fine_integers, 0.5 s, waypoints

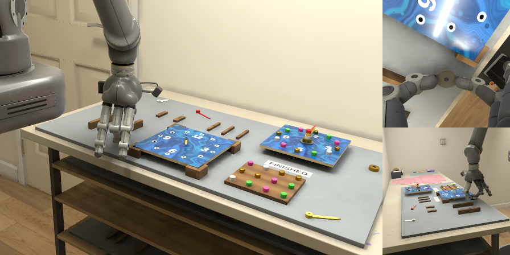R 441 73 39, 0 0 -100, -86 -50 0, 30, tips 0 -27 157, 30 109 169, 0 26 159, -30 112 168. Base. Camera -285 -695 487, 75 56 -36, 61 -79 6
44074,7306,3875,-27220,15645,-47,2997,0,-2740,15748,3034,10949,16876,0,2587,15936,-3034,11168,16761,0,0,0

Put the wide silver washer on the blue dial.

45726,4770,9452,-30679,6670,52,1508,0,-2549,15707,3034,10510,17079,0,2342,15857,-3034,11325,16632,0,0,0
